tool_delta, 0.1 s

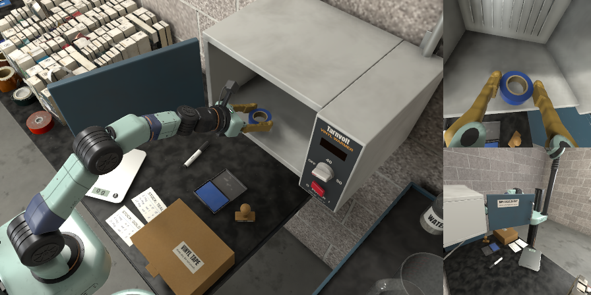R 71 706 631, 78 46 44, 49 -1 -87, 57. Camera 1795, -3 80 60, 100 3 0

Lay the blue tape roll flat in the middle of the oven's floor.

R510497528503505499492
